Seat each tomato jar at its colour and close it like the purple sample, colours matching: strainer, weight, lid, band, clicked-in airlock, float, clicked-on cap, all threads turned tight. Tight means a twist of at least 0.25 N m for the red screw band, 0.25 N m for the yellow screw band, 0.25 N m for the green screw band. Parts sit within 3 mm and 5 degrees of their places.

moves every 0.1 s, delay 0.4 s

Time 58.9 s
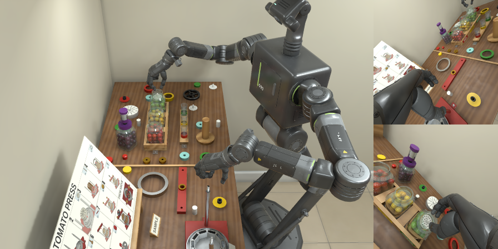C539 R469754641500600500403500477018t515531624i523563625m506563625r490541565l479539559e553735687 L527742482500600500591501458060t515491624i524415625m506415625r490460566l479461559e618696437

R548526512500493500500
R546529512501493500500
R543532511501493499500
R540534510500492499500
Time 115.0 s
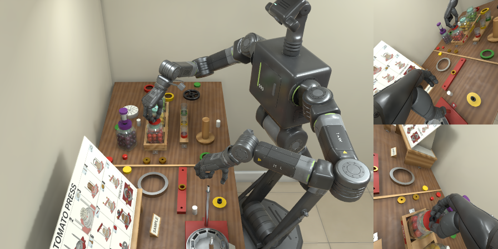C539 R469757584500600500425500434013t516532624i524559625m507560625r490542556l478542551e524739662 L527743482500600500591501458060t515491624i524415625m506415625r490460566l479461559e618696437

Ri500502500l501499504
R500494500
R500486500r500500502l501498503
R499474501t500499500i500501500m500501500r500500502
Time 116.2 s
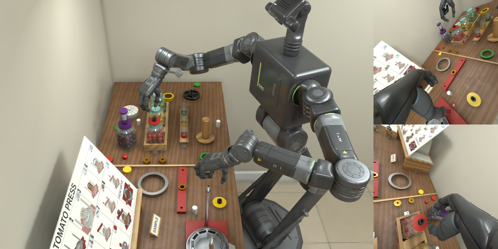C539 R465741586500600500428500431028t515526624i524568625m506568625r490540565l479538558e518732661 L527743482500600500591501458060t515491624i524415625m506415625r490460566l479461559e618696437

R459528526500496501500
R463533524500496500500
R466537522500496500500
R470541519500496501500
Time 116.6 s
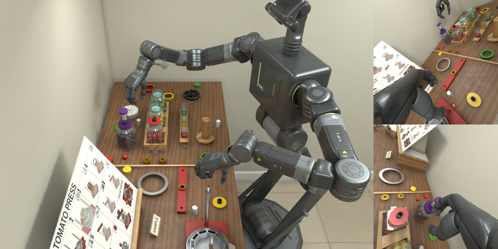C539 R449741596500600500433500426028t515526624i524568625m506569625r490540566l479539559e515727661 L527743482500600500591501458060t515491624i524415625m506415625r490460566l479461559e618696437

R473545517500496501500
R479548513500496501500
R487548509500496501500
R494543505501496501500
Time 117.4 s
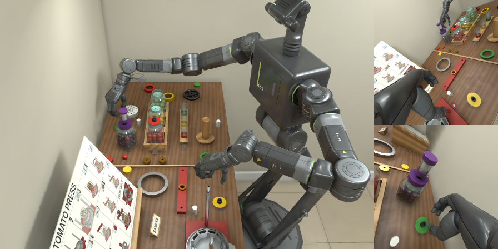C539 R424772611500600499442500419028t515526624i524568625m506569625r490540566l479539559e511729650 L527743482500600500591500458060t515491624i524415625m506415625r490460566l479461559e618696437

hold
hold
hold
hold
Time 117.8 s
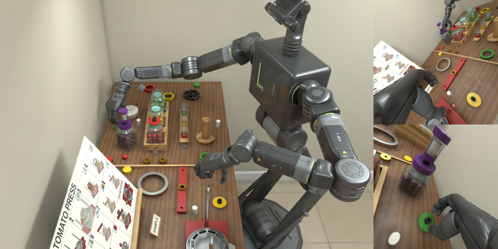C539 R423781612500600500443500418028t515526624i524568625m506569625r490540566l479539559e510731647 L527743482500600500591500458060t515491624i524415625m506415625r490460566l479461559e618696437

hold
hold
R501498500
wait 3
R501505499
R501511499t500501500i500497500m500498500
R501515499t500504500i500495500m500495500
R501513500i500495500
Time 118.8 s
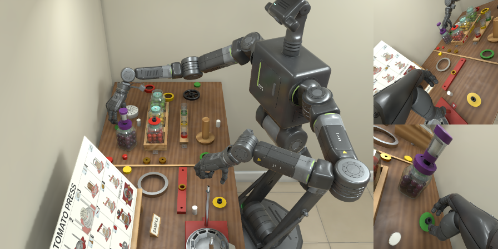C539 R424782612500600500443500418028t515526624i524568625m506569625r490540566l479539559e511731648 L527743482500600500591500458060t515491624i524415625m506415625r490460566l479461559e618696437

R501509500i500494500m500495500
Rt500503500i500494500m500495500
R500500500i500494500m500495500
R500499500t500503500i500494500m500495500
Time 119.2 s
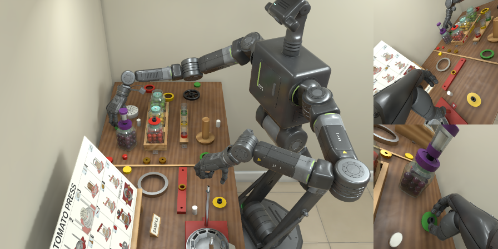C539 R424786611500600500443500418022t515528624i524565626m506565625r490540566l479539559e511732646 L527743482500600500591500458060t515491624i524415625m506415625r490460566l479461559e618696437

R501500500t500499500i500494500m500495500
Rt499500500i499498500m500499500
Rt500507498i499498498m500498498r500500499
Rt501514497i499497498m500497498r500500497l500500497
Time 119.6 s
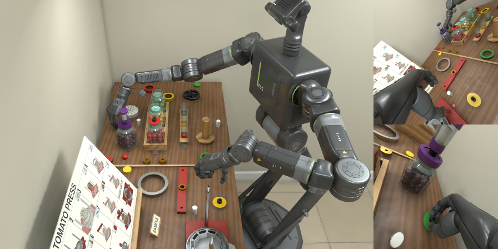C539 R424788611500600500443500418013t515531624i524558626m506560625r490540566l479539559e511733645 L527743482500600500591501458060t515491624i524415625m506415625r490460566l479461559e618696437

Rt502516495i499495497m499495497l501500497
Ri498494498r500500497
R501497500t501513496i498492498m499493497r500500497l501501498
R501489501l500500498
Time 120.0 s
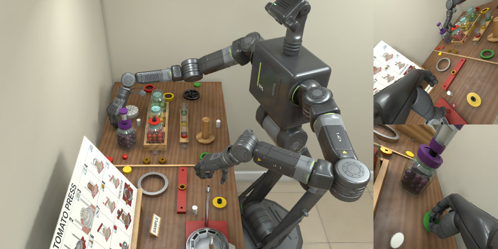C539 R424788611500600500443500418012t515530624i524556625m507558625r490540565l479539559e511733645 L527743482500600500591501458060t515491624i524415625m506415625r490460566l479461559e618696437

R502479503r500500497l500500498
R508468507500497500500r500500497l500500498
R517461512500494500500
R528457518499493500500r500501498l500501498
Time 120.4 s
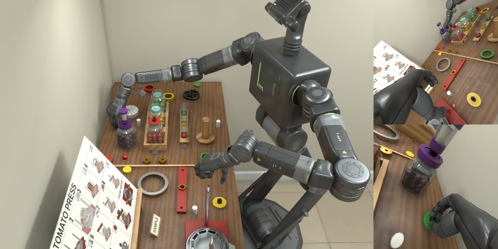C539 R424788611500600500443500418010t515533624i524556626m506558625r490540561l479540556e511733645 L527743482500600500591500458060t515491624i524415625m506415625r490460566l479461559e618696437

R535458523499493500500
R540460527500494499500
R541462528500494499500r499501499l500501499e525488545
R543465528500494499500
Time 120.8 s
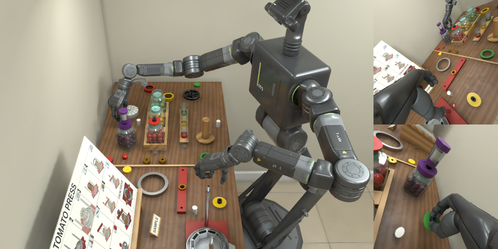C539 R428776614499600500447500415009t515532624i524556626m506558625r490540559l479540553e512731651 L527743482500600501591500458060t515491624i524415625m506415625r490460566l479461559e618696437

R545467529499494499500
R546472530499494499500i498492497r500501499
R546475531500494499500
R542483528500494499500
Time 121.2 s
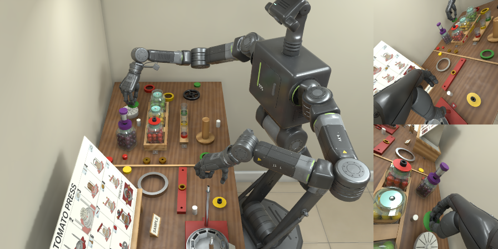C539 R440762623499600500453500411009t515532624i524556626m506558625r490541557l478541552e521729668 L527743482500600500591501458060t515491624i524415625m506415625r490460566l479461559e618696437

R536492524500493499500
R524503516500493499500
R513509508500495500500
R505508503500497500500t500511497i499493497m501495498r500501499
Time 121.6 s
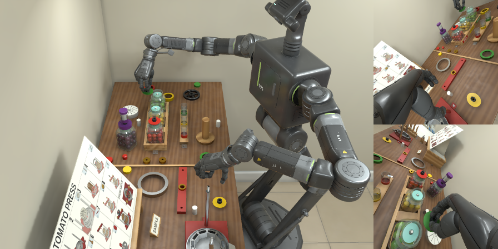C539 R460750636499600500462500408009t515532624i523556626m505558625r490542556l478541551e534722685 L527743483500600500591501458060t515491624i524415625m506415625r490460566l479461559e618696437

R501504500t500509498i499494498m501496499
R500501500500500499500
Ri499495498
hold
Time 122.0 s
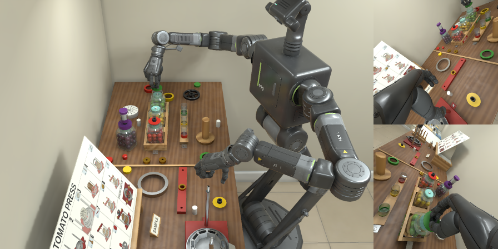C539 R468752641499600500469500405010t515532624i523556626m506558625r490542556l478541551e543718692 L527742483500600500591501458060t515491624i524415625m506415625r490460566l479461559e618696437

hold
hold
R500499499
hold
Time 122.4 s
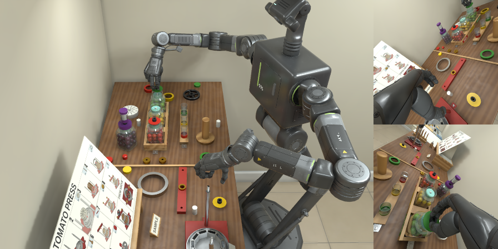C539 R468752641500600500469500405010t514532624i524555626m507559626r490543556l478541551e543718692 L527743482500600500591500458060t515491624i524415625m506415625r490460566l479461559e618696437

hold
R500499499
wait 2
Rt502510497m499495498
R500501499500500501500
R501503498500500503500
R501506498499500503500
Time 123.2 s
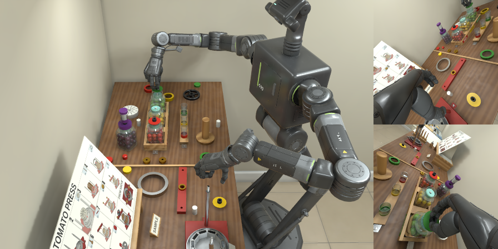C539 R468752641500600500469500405010t514532624i524555625m507559626r490543556l478541551e543718692 L527743483500600500591501458060t515491624i524415625m506415625r490460566l479461559e618696437

R501507498
R500508499500500501500
R500507499
R500505500t501505499i499497499m500498499
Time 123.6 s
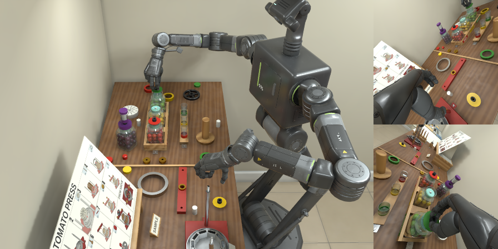C539 R468753641498600500469499405010t515532624i524556625m506558625r490543556l478541551e543719692 L527743483500600500591500458060t515491624i524415625m506415625r490460566l479461559e618696437

Rt500501500i500501500m500501500
R500500500t500499500m500502500
Rt500499500i500502500m500502500
Rt500498500i500502500m500502500
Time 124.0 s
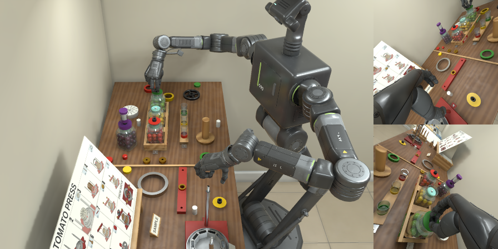C539 R468756641497600499469499405010t515532624i524555625m506558625r490543556l478541551e545721692 L527743483500600500591501458060t515491624i524415625m506415625r490460566l479461559e618696437

Rt500497500i500503500m500503500
Rt500494500i500510500m500507500r500500503l500499502
Rt500496500i500509500r500499503l501498505
Rt500499500r500498507l500499504
R500497499r500499503 L501500500500501500500t500497500i500503500m500503500
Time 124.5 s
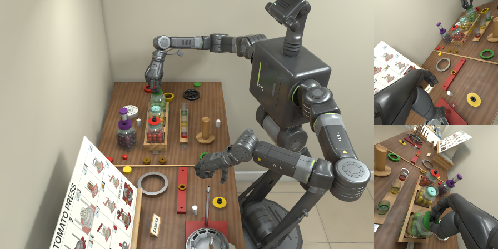C539 R468757641497600500469499405015t515529624i524558626m506561625r490543556l478541551e545721692 L527743483500600500591501458060t515491624i524415625m506415625r490460566l479461559e618696437

R501490499i499500500r500500502l500500502 L503500503500504500500t500492500i500509500m500508500
R501482499r500500502 L505503506500507500500t500488500i500513500m500512500
R504478497 L509514510500509500500t500489500i500512500m500512500
R508478492500500499500r500500502l500500502 L511528513500509500500t500501500i499500500m500501500
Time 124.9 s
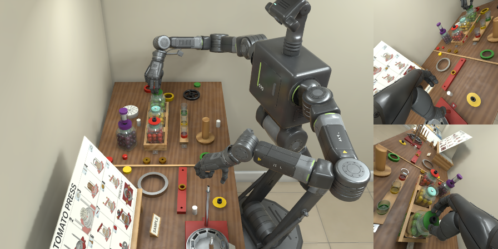C539 R468757641497600500469499405027t515525624i524567626m506567625r490541560l478540555e545721692 L527743483500600500591501458060t515491624i524415625m506415625r490460566l479461559e618696437

R518481483r500500502 L513540515500508500500t501490498i499504499m500505498r500500499l500500499
R528484474 L513546516500508500500t500499500i500502500m500503500r500500501l500500501e499510501
R536489467500500499500r500500502l501500501 L513549516500507500500t500497500r500500501l500500501e498511501
R540492464r500499501 L512548514500507500500i500500501m500499501
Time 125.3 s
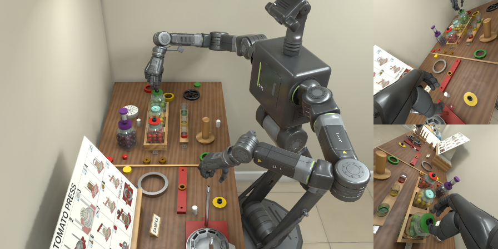C539 R469750640497600500469499405026t515526624i523567626m506567625r490541563l478540557e544719692 L529746485500600500586500449035t515479624i524429625m506429625r490460566l479461559e618696437

R539495465500500499500l501499501 L510546512500507500500t501483496i499507499m500507498r500500498l500500498
R536498467500500499500 L508542510500507500500t500499500i500501500m500501500r500500499l500500499
R527503475 L506533507500507500500t500493499i500504499m500505499
R517506484500500498500 L503522504500506500500t499507502i501498501m500497501r500500501
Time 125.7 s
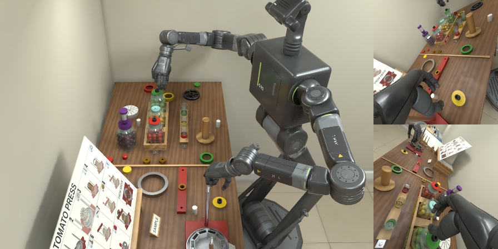C539 R480745630498600500469499405026t515526624i523567626m506567625r490541566l478540559e547717694 L534764492500600500581500441031t515477624i524430625m506431625r490460566l479461560e618700437

R508505492 L501512501l501500501
hold
hold
hold
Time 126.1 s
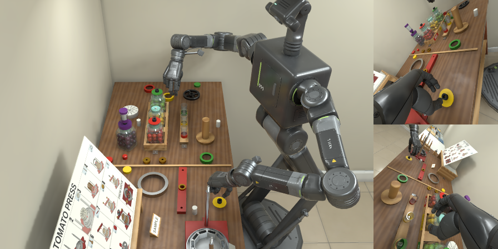C539 R493745619499600500469500405026t515526624i523567626m506567625r490540566l479539560e550720694 L537779495500600500575500433020t515469623i523434625m506435624r490460565l478461559e616706438

L501500499
L501501499
L501502500
hold
hold
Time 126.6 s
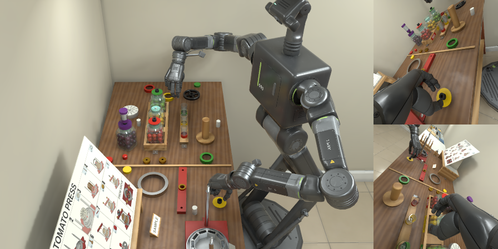C539 R494746617500600500469500405026t515526624i523567626m506567625r490540566l479539560e550720694 L537781496500600500573500432028t515474624i524432626m506432625r490460566l479461560e615708438

hold
L500505500
L499511500t500496500i500504500m500503500
L499515500t500494500i500506500m500505500
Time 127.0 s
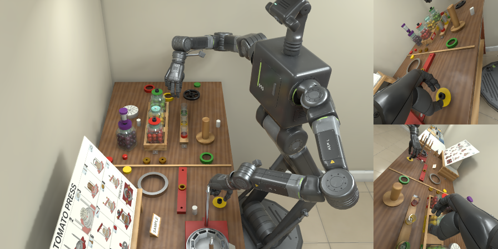C539 R494746617500600500469500405026t515526624i523567626m506567625r490540566l479539560e550720694 L537782496500600500573500432028t515474624i524432626m506432625r490460566l479461560e615708438

L500513499i500506500
L500509499t500495500i500506500m500505500
L500504500t500495500i500506500m500505500
L500502500i500506500m500505500
Lt500500499i500505500m500499500
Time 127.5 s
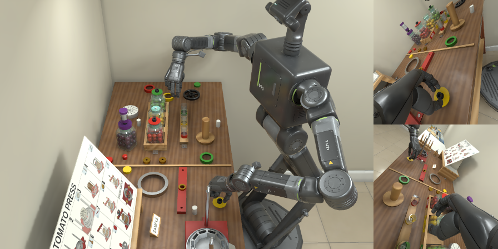C539 R494746617500600500469500405026t515526624i523567626m506567625r490540566l479539560e550720694 L537785496500600500573500432024t515473625i524434626m506433625r490460566l479461560e614709439

Lt501494498i499503499m500502499r500500499l500500499
Lt502487496i498504498m500505498r500500497l500500498
Lt502486496i498504498m500506498l500500497
Lt501489497m500505498r500500497
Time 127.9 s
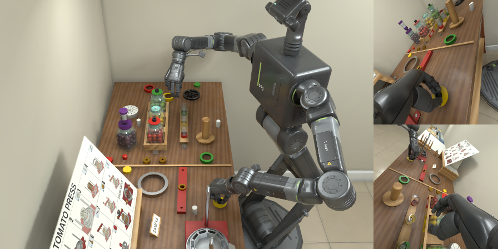C539 R494746617500600500469500405026t515526624i523567626m506567625r490540566l479539560e550720694 L537788496500600500574500432012t515468625i524442626m506439626r490460566l479461560e614710439

Lt501490497r500500497l501499497
L500495500r500500497
L500486499t501489497r500500497l501499498
L500473499i499505498r500500497l500500498
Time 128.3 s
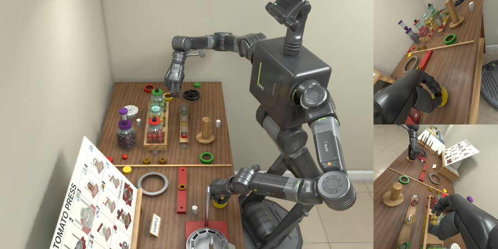C539 R494746617500600500469500405026t515526624i523567626m506567625r490540566l479539560e550720694 L537788496500600500573500432011t515466624i523442626m507439625r490460563l479461557e614711439

L500461499l500500498
L500454500i499506498m499506498r500499497l500500498
L500450500t501488497l500499498
L500450500e507480496
